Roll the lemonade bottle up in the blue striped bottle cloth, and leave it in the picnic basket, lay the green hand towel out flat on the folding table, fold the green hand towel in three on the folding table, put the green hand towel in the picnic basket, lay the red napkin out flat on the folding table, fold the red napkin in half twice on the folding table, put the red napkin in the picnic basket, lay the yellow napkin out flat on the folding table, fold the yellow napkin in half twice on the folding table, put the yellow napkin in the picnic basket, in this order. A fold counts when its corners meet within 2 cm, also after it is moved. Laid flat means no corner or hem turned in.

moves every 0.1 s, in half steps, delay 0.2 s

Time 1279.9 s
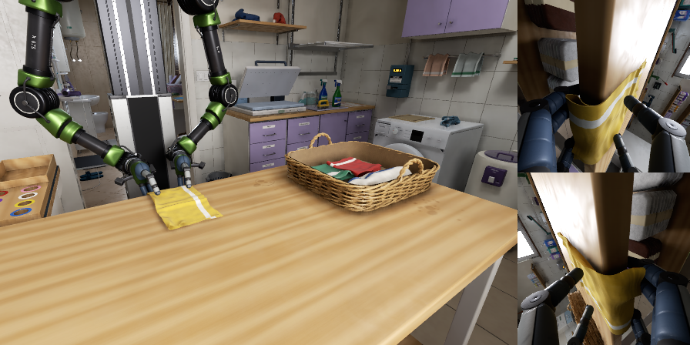C521 R420603447560552440472585545058t500462646i512537646m488537647e320531478 L442603460531553421528415455058t500538646i512463647m488462647e464533561

R484500527t500506499i500495499m500494499 L484496525t500489497i500514497m500516497
R482500527t500512497i500490498m500489498 L481494530t500509503i500501500m500503500
R484496525t500516496i500487498m500486498 L482492527t500511503m500503499
R487492518t500513497i500487498m500488498 L486486523t500512503
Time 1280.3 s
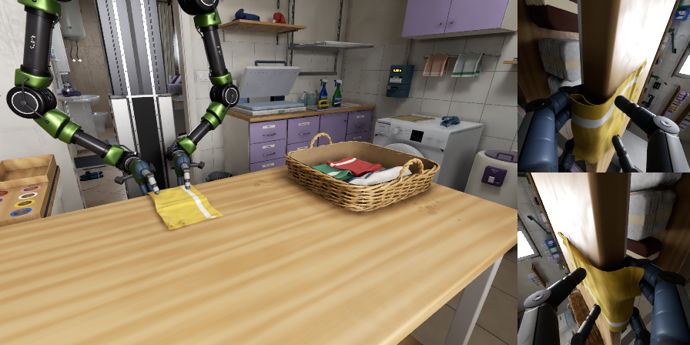C521 R419603449560552440472585545051t500467645i512535647m488536647e320531475 L441604462531552421528415455039t500524643i512469647m488467647e465533560

R492486513t500492502i500503501m500503501 L492486513t500504501
R493484509t500487504 L494484511t500499500m500499500
R495480509t500487503 L495482509
R495478509t500495501 L496480511
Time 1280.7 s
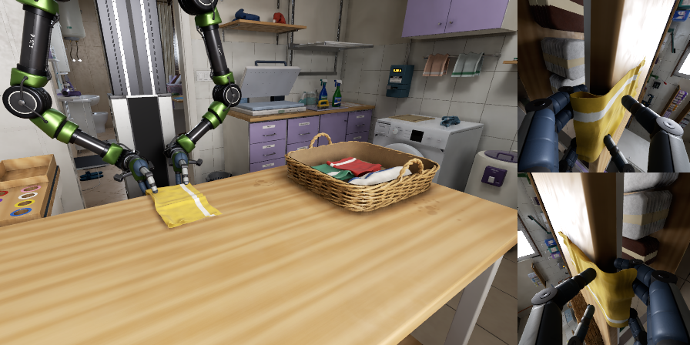C521 R417602452560552440472585545026t500480643i512523645m488524645e320530470 L439602466531552421528415455048t500535646i512469647m488470646e468532559

R494476511 L494478511
R494478511 L494476511
R494478511 L492478512
R494480511 L494480511
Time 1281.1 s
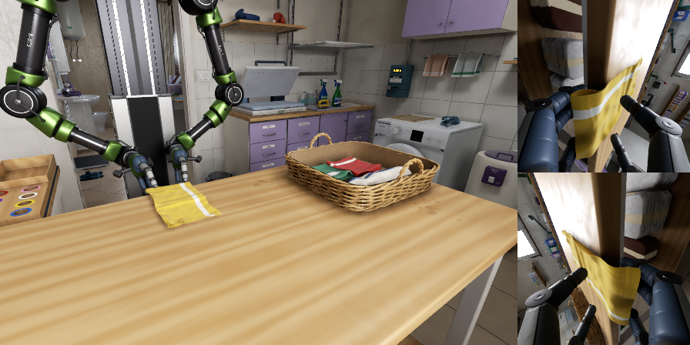C521 R416599454560552440472585545045t500468646i512531646m488530646e318529467 L438599467531553421528415455046t500532646i512469647m488469646e471532560

R492480512 L494482511
R492484512 L492484512
R493488509 L493488509
hold
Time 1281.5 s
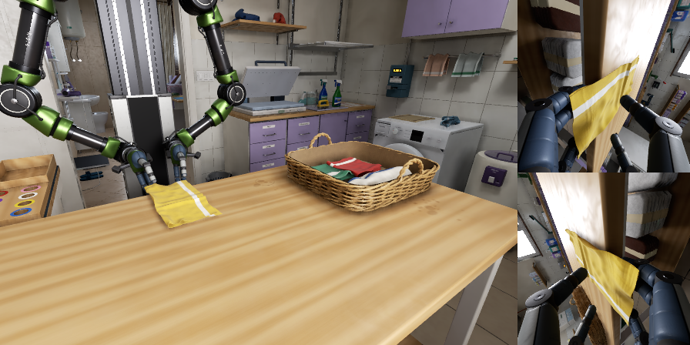C521 R415596455560552440472585545045t500468646i512531646m488530646e318528464 L437596469531553421528415455046t500532646i512469647m488469646e473531559

hold
hold
hold
R500500502t500505500i500495500m500495500 L500500502t500495500i500505500m500505500
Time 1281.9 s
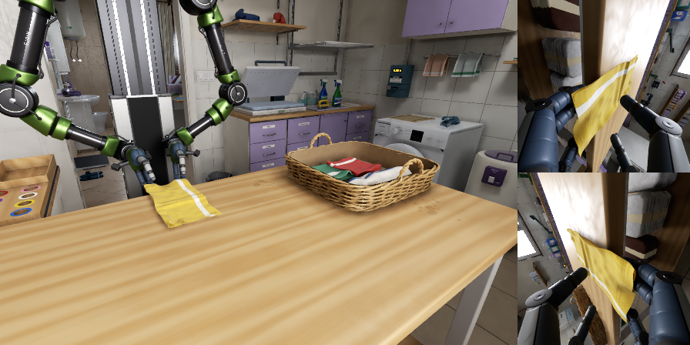C521 R414594456560552440472585545045t500468646i512531646m488530646e318528462 L436594470531553421528415455046t500532646i512469647m488469646e474531559

R501502504 L498502502
R499504504t500505500 L499504504t500494500i500505500
R497506505502500502500t500505500i500496500m500496500 L497506505t500494500i500505500m500505500
R497506505t500505500i500496500m500496500 L497506505t500494500i500505500m500504500
R497506505t500505500i500496500m500496500 L497506505502500502500t500494500i500505500m500504500
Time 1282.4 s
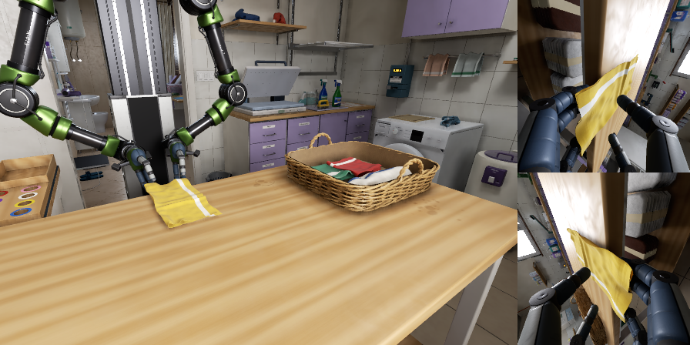C521 R414595457560552440472585545036t500473646i512526646m488526646e318528462 L436595470531553421528415455036t500527646i512474647m488474646e474531559

R497506507t500505500i500496500m500496500 L497506505t500494500i500505500m500504500
R497506507t500505500i500496500m500496500 L497506505t500494500i500505500m500504500
R497506507t500505500i500496500m500496500 L497506507t500494500i500505500m500504500
R497506505502500502500t500505500i500496500m500496500 L497506507t500494500i500505500m500504500
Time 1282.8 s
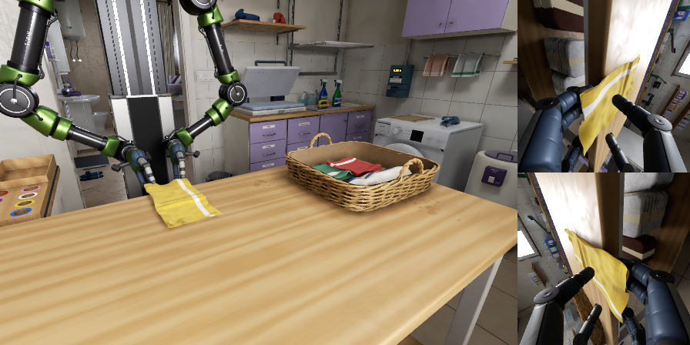C521 R414596457560553440471584546025t500479646i512522646m488521646e319528461 L436596471530553421529416454024t500520646i512479647m488478646e474531558

R497506505t500505500i500496500m500496500 L497506505t500494500i500505500m500504500
R497506507t500505500i500496500m500496500 L497508505502500502500t500494500i500505500m500504500
R497506507t500505500i500496500m500496500 L497508505t500494500i500505500m500504500
R497506507t500505500i500496500m500496500 L499506506t500494500i500505500m500504500
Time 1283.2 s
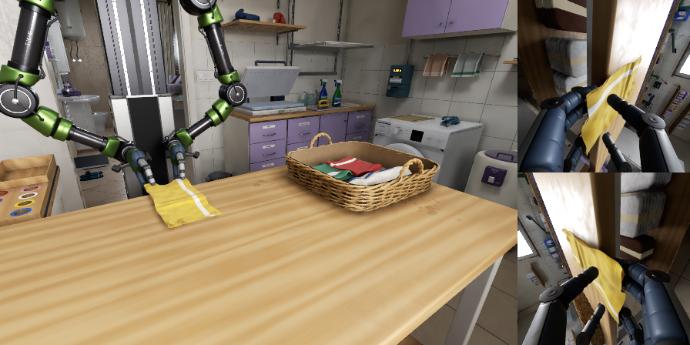C521 R413597458560554441471584547015t500485646i512517646m488517646e320528461 L435597471530554421529416454012t500513646i512485647m488483646e474531557

R497508505t500505500i500496500m500496500 L499506506t500494500i500505500m500504500
R497508505502500502500t500506500i500496500m500496500 L499506506502500500500t500494500i500506500m500505500
R497508505t500506500i500496500m500496500 L497506505t500495500i500506500m500505500
R497506507t500506500i500496500m500495500 L497506505i500506499m500505500
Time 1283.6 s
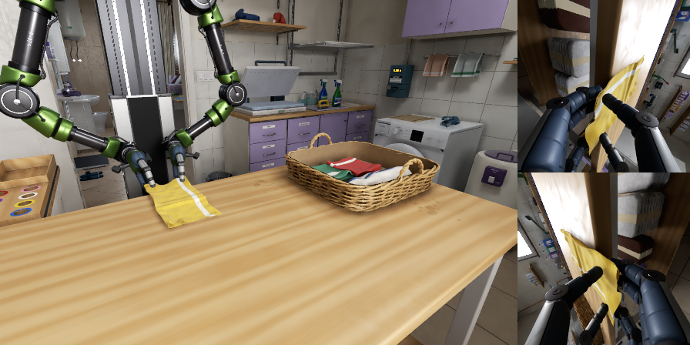C521 R413598459560554441471583547005t500491646i512513646m488513646e321528460 L435598472530555422529417453000t500506646i512490647m488487646e474531556

Rt500505500i500496500m500495500 L497506505i500508499m500505500
R499504504i500495500m500495500 Li500506499m500505500
Ri500495500m500494500 Li500504498m500506499
Ri500494500m500493500 Li500503498m500507499
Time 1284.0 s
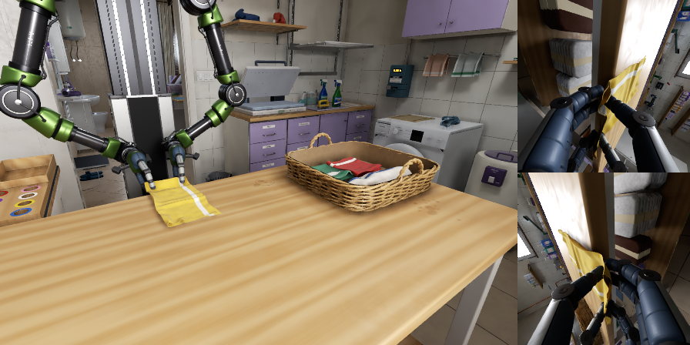C521 R413599459559555441470583548000t500496647i512510647m488509647e322528459 L434599473530555422529417452000t500505647i512492649m488491647e474532556

Ri500493499m500492499 Lm500507499
Ri500492499m500492498 Lt500493497i500506498m500504498
Rt500508496i500494497m500493496 Lt500487494i500511496m500508496
Rt500514493i500490495m500489494 Lt500482491i500515494m500512494
Rt500520490i500487493m500485493 Lt500480489i500517492m500514493
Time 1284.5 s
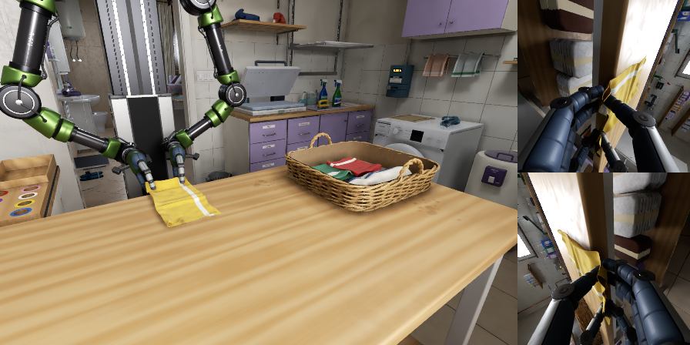C521 R413600460559555441470583548000t500493648i512506648m488506649e322529459 L434599473530555422529417452000t500506648i512492648m488493648e474532556

Rt500520490i500486493m500484493
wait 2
R500488498504502501500 L502490500505500503500
R501478496509502505500 L502478498509500507500
R503466493513500508500 L503466495512500508500
R503460493514500510500 L505460493514500510500
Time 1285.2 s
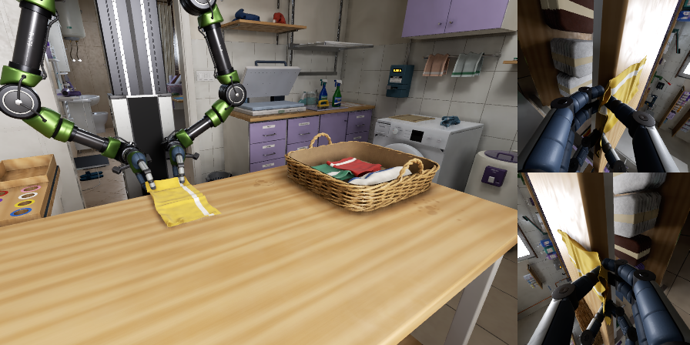C521 R413599460559556442470582549000t500495647i512506648m488506648e322529459 L434599473530556423530418451000t500505647i512492648m488494647e474532556

R505454491514500510500 L507456491514500510500
R505452491516500510500 L507452491516500510500
R506448489518500509500 L508448488518500511500
R508444487520500511500 L508442488520500513500
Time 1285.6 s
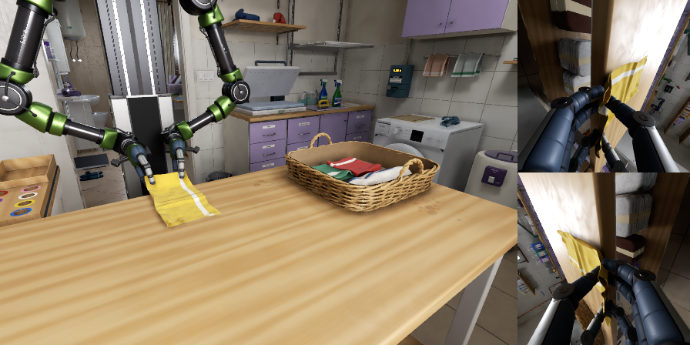C521 R413593458555563446466576555000t500495647i512506648m488506648e315526460 L435593471527564428534424445000t500505647i512492648m488494647e478529561

R510436484522500513500t500519490 L512436486522500513500
R511430482523500514500 L512430484523500514500
R513426480525500514500 L513426482523500514500
R514424477525500514500 L514424477523500514500
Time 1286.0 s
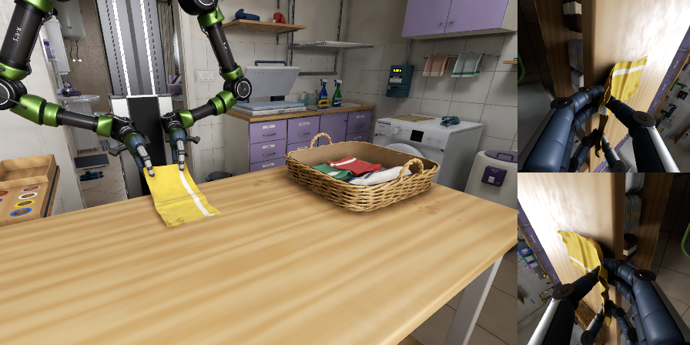C521 R415584456551573454461567563000t500495647i512506647m488506648e306523465 L436584469522573436539433437000t500505647i512492648m488494647e479527568

R514424475525500514500 L516424477523500514500
R516424473523500514500 L516426475523500514500
R518426473523498514500 L518426475523500514500
R517426471523500514500 L518428473523500514500
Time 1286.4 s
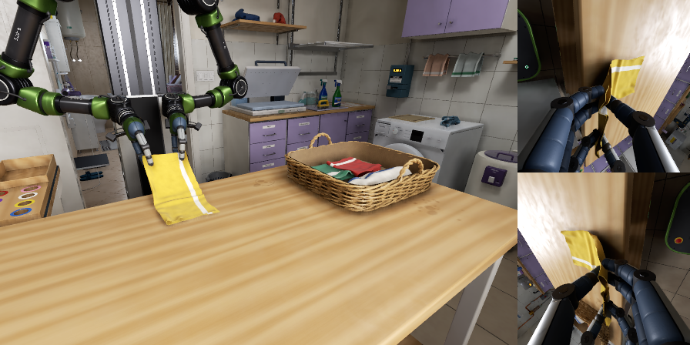C521 R417573453544583464456554572000t500495647i512506647m488506648e300521478 L438573466516583446544445429000t500505647i512492648m488494647e474526577

R519428470522500513500 L519428470523500514500
R519430468524500512500 L519430468523500514500
R519432468525498514500 L521430468523500514500
R519432468523498514500 L519432470523502514500
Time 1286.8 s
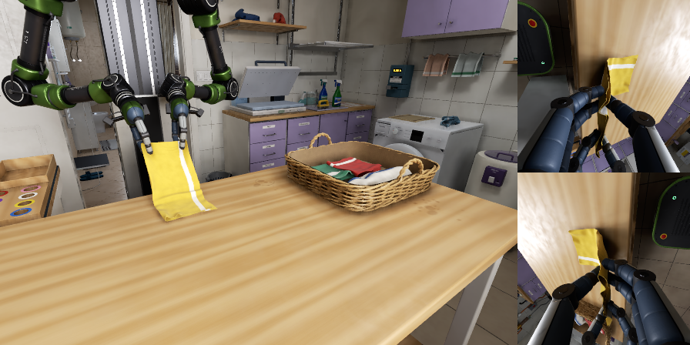C521 R419562449537589475453541578000t500495647i512506647m488506648e304523491 L441562462509590457549459423000t500505647i512492648m488494647e464528578

R517434471523498514500 L520434472523502514500
R518436473520498513500 L518436473520502513500
R516436475518498513500 L516436475520502511500
R514438477518498511500 L516438477518500509500
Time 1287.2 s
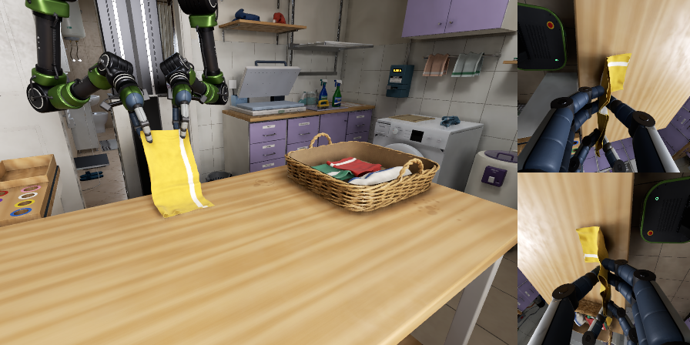C521 R422552444531594487450527582000t500495647i512506647m488506648e318529496 L444552458501595469551473418000t500505647i512492648m488494647e453532570

R513438478516500512500 L515440479518500509500
R513440480516500512500 L515440479516500510500
R511442480516500512500 L513442480516500510500
R511444482516500510500 L511444482516500510500
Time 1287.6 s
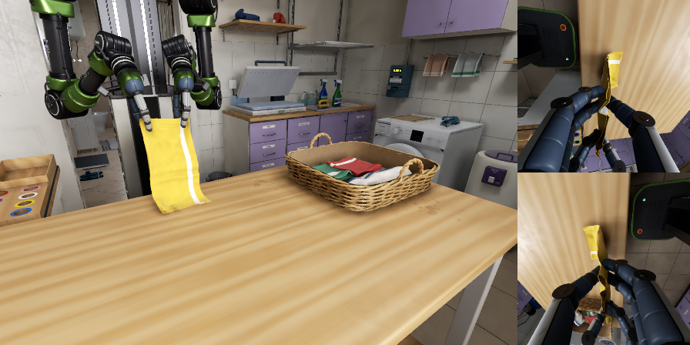C521 R425542440525597497448516584000t500495647i512506647m488506648e334535493 L446542454495598478552484416000t500505647i512492648m488494647e448536555

R510448484516500510500 L510448484516500510500
R508450487513500508500 L508450487513500508500
R506452489512500508500 L508454488511500506500
R505454491509500507500 L507454491509500507500
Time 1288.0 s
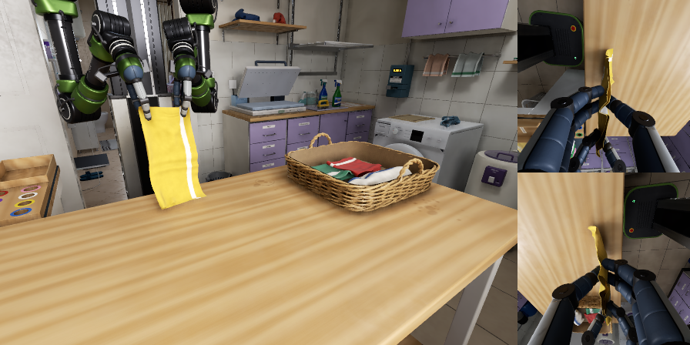C521 R426534437519598505448506585000t500495647i512506647m488506648e350537485 L448534451490599487553494415000t500505647i512492648m488494647e446537540

R505458493509500507500 L507458493509500507500
R505462493509500505500 L505462495509500507500
R503472495 L504472497
L502484500504500501500t500481490
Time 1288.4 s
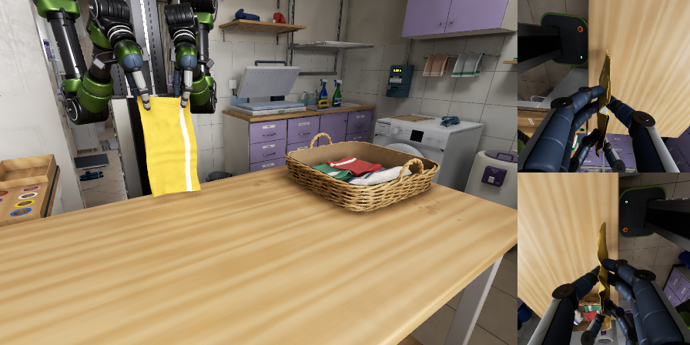C521 R427527436516598511447499585000t500495647i512506647m488506648e361536478 L449527449486599492553501415000t500505647i512492648m488494647e446536528

R498494500502500502500
hold
hold
hold
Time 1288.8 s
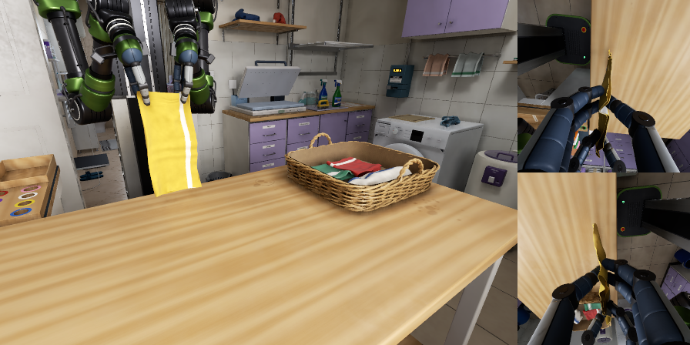C521 R428524435515598513447497585000t500495647i512506647m488506648e365535475 L449524449485599495553503415000t500505647i512492648m488494647e447535522

hold
hold
hold
hold
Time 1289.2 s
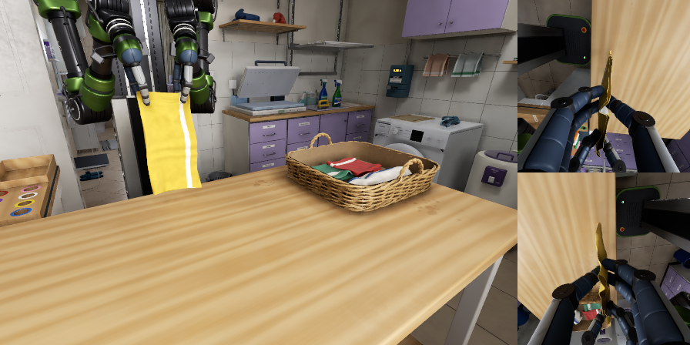C521 R428524435515598513447496585000t500495647i512506647m488506648e365535474 L449524449485599495553503415000t500505647i512492648m488494647e447535522

R498498502
hold
hold
hold
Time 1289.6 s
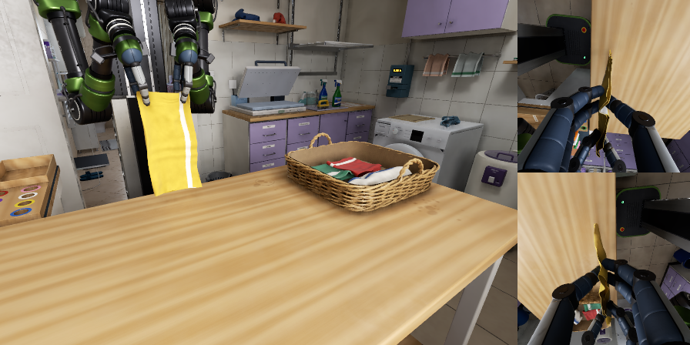C521 R428524435514598513447496585000t500495647i512506647m488506648e366535474 L449524449485599495553503415000t500505647i512492648m488494647e447535522

hold
hold
hold
hold
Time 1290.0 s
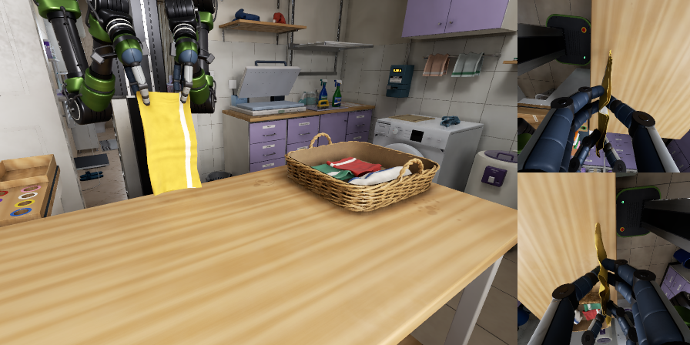C521 R428524435515598513447496585000t500495647i512506647m488506648e366535474 L449524449485599495553503415000t500505647i512492648m488494647e447535522

hold
hold
hold
hold
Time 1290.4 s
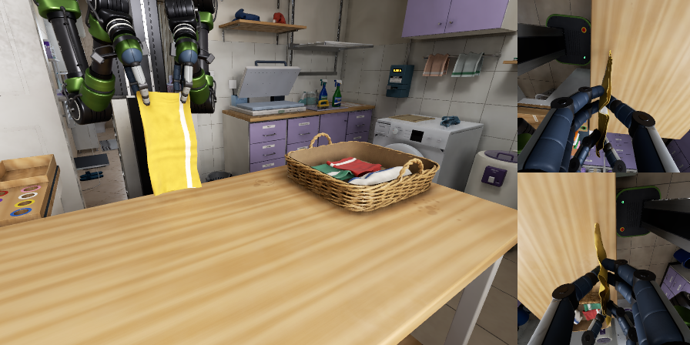C521 R428524435515598513447496585000t500495647i512506647m488506648e366535474 L449524449485599495553503415000t500505647i512492648m488494647e447535522

hold
R498506502 L500504502
R498512502 L500512502
R500518500 L500518502
R500520500 L500520500
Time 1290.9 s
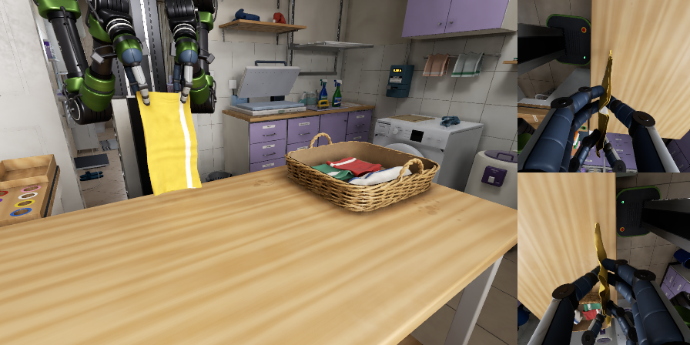C521 R428524435515598513447496585000t500495647i512506647m488506648e365535474 L449524449485599495553503415000t500505647i512492648m488494647e447535522

R500520498 L500520500
R502520498 L502520498502500502500
R503520493500500502500 L505520493
R505520491502500502500 L507520491502500502500
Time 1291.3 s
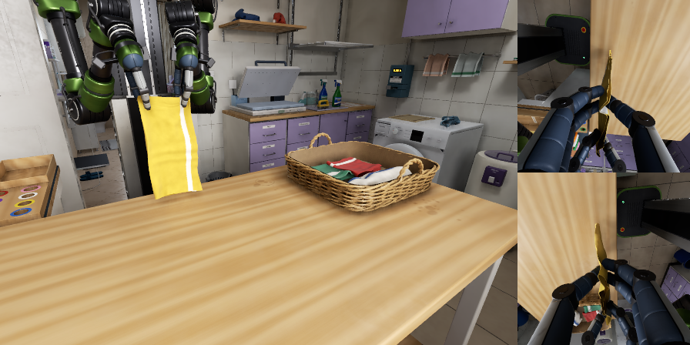C521 R428527435514598513447496585000t500495647i512506647m488506648e363536476 L449527448485599495553504415000t500505647i512492648m488494647e447535525

R508520487505500503500 L508520488502500502500
R510518484505500503500 L512520484505500503500
R513518480505500503500 L515518479505500503500
R514518475507500503500 L516518477507500503500
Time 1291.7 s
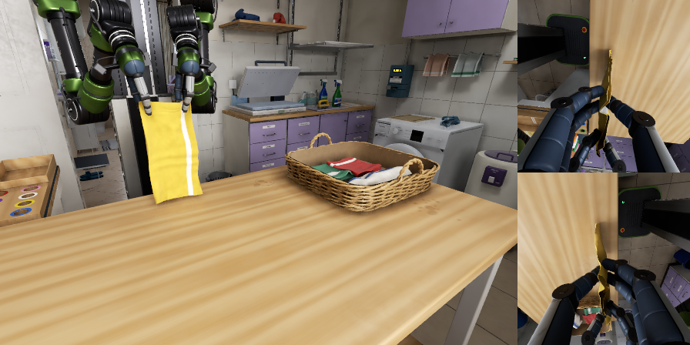C521 R429531434514598514447495585000t500495647i512506647m488506648e362536476 L450531447484599496552505415000t500505647i512492648m488494647e447535525

R516520473507500503500 L516520475507500503500
R516520473507500505500 L516522475507500505500
R516522473507500505500 L518524473507500505500
R516524473507500505500 L518524473507500505500
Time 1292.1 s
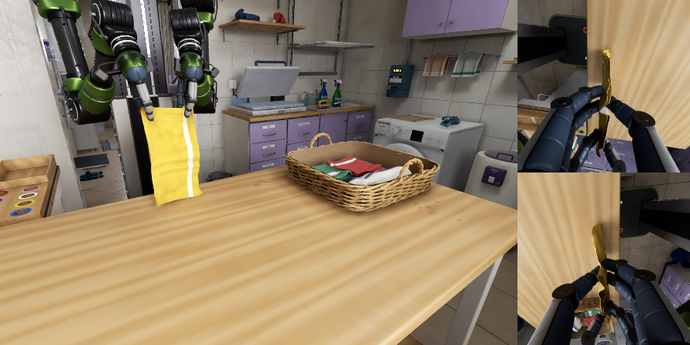C521 R431534430512598518448491585000t500495647i512506647m488506648e365536474 L453534443482598499552509415000t500505647i512492648m488494647e448535523

R516526473507500503500 L518524473507500503500
R516528473507500503500 L518526475507500503500
R516528473505500503500 L516526475507500503500
R516526473505500503500 L516528475
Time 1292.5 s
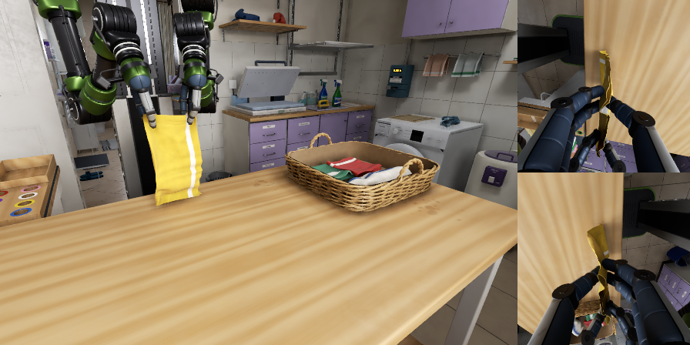C521 R434538425509597522448486584000t500495647i512506647m488506648e367535471 L455538439479598504552514416000t500505647i512492648m488494647e449534519

R516528475 L516528475505498503500
R514528475503500504500 L516528475
R514528475502500502500 L516528477502500502500
R514528475502500502500 L516528477502500502500
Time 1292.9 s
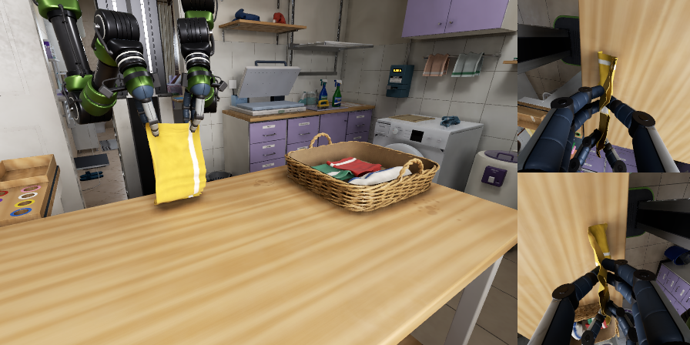C521 R437542421507597525448482584000t500495647i512506647m488506648e370534469 L458543434478597507552518416000t500505647i512492648m488494647e450533516

R514530477502500502500 L516530477502500502500
R514530477502500502500 L516530477502500502500
R514530475 L516528475500500500500
R516528475500500498500 L516528475
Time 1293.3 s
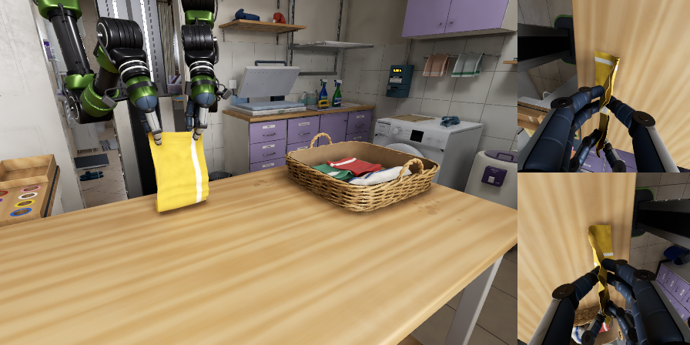C521 R439547417506596527448480583000t500495647i512506647m488506648e371533467 L461547430476597509552520417000t500505647i512492648m488494647e451533514

R516528475498500498500 L516528475498500498500
R514528475495502497500 L514530477495500497500
R514530475 L514530477
R513530478495500497500 L515528479495500497500
